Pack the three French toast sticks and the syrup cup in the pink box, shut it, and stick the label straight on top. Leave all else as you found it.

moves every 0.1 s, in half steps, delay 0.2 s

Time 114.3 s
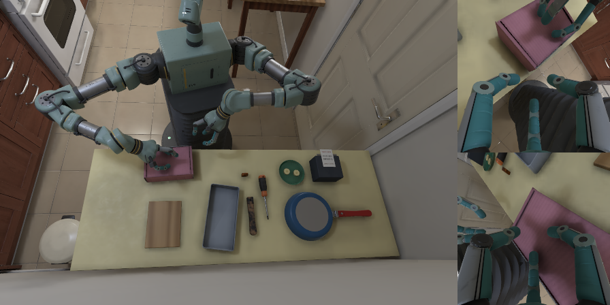C565 R459739347570571504430570490052t500466647i530517646m471517647e356698379 L493735372448582475415449509052t500534646i530483647m470483647e592675396

R472456501
R484472501
hold
hold
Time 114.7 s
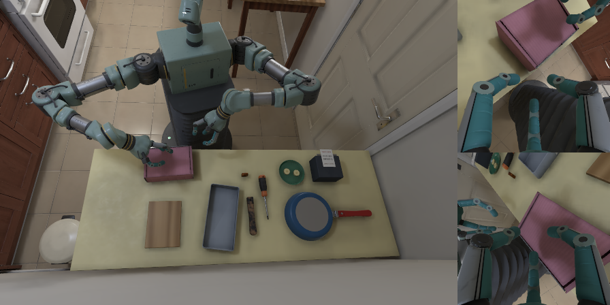C565 R454731347571571504430571490052t500466647i530517646m471517647e353696383 L493735372448582475415449509052t500534646i530483647m470483647e592675396

hold
L533496496508498512500t500497500i496502500m505502499
L566496488515492524500t500489500i490506500m512506499
L610496479520484539500t500489500i490506500
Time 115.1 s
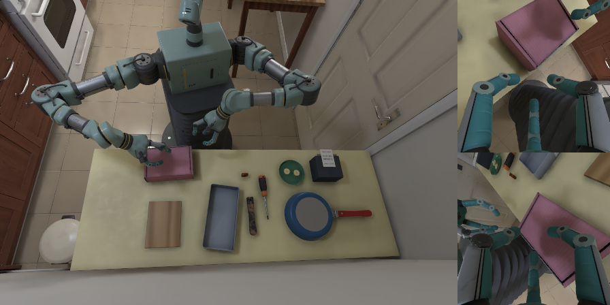C565 R454730347571571504430571490052t500466647i530517646m471517647e354696382 L493735372448582475415448509052t500534646i530483647m470484647e594676397

L636496479523478547500t500489500i489506500m510506500
L651500479520472549500t500497499i494503498m505503498
L654504484515468545500t500487494i482510491m517510491
L654508492511464540500t500499500i497502499m502501499
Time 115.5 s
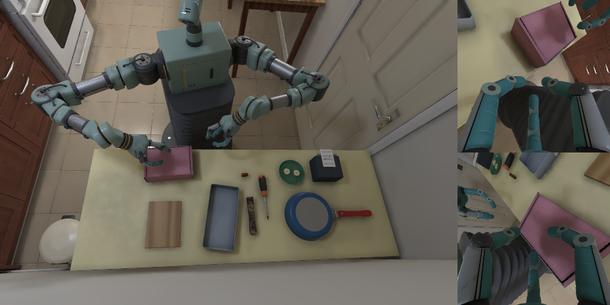C565 R454730347570571504430570490052t500466647i530517646m471517647e354696382 L515735368430568478432427490025t500521646i518490646m483490646e615692419

L653508497510464534500t500489496i487508493m513507494
L652510504507464529500t500504504i506497505m494496505
L653510509505462523500t500497499i496503499m504502499
L653510516504462521500t500505503i508495504m492495504
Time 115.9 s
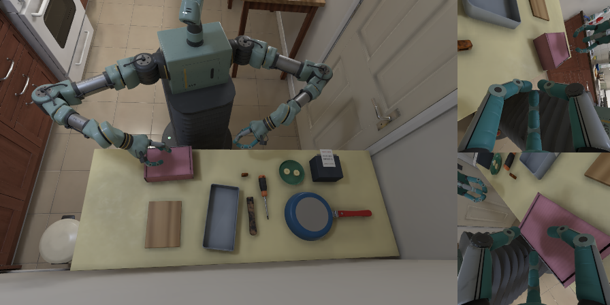C565 R454730347571571504430571490052t500466647i530517646m471517647e353696383 L543736366422553466454415473004t500513643i508496642m492496642e625703446

L652508519504462517500
L650506523501462513500i506496503
L649504525500462512500
R498498501 L649500528501464509500
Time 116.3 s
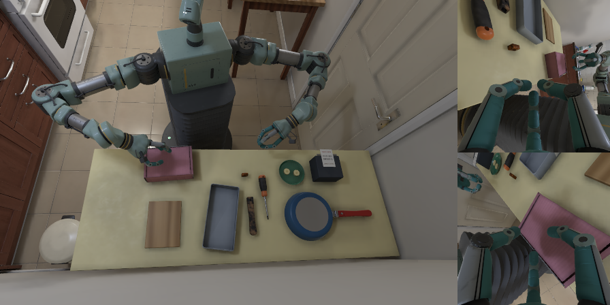C565 R454730347570571504430570490052t500466647i530517646m471517647e353696382 L567738367426546451470412463017t500517646i514492645m486492645e626704467

L649498528500464507500
L648496526498464504500
L648496526497464502500
L649496521496464500500
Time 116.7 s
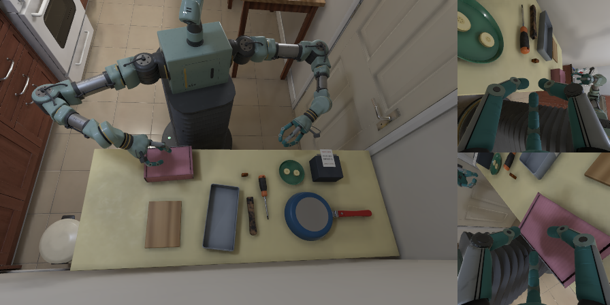C565 R454730347570571504430570490052t500466647i530517646m471517647e353696382 L594738371436542435484411457020t500518646i515491647m485491646e625702480

L648498516494464499500
L647506508493464497500
L641510502493464497500
L621516496493470497500
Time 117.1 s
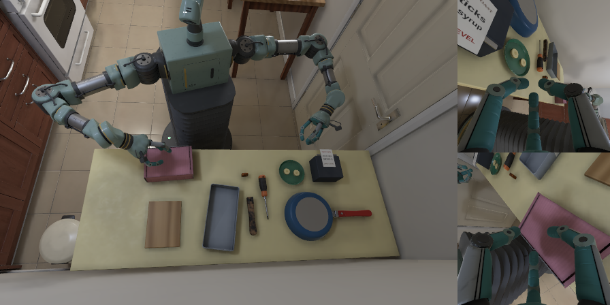C565 R454730347570571504430570490052t500466647i530517646m471517647e354696382 L625738374454539420495409458020t500518646i515491647m485491646e624701484

L596518493495476496500
L557514492497484495500
hold
hold
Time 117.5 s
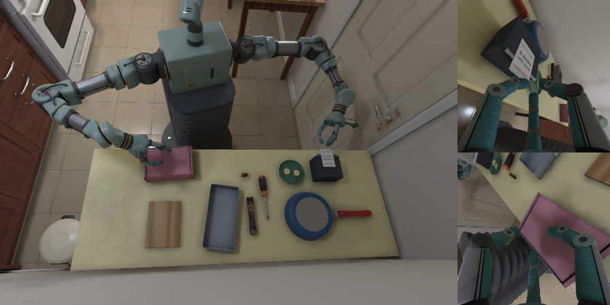C565 R454730347570571504430570490052t500466647i530517646m471517647e354696382 L644741373468538413500408460020t500518646i515491647m485491646e625703481

L497496502500500500500
hold
hold
hold
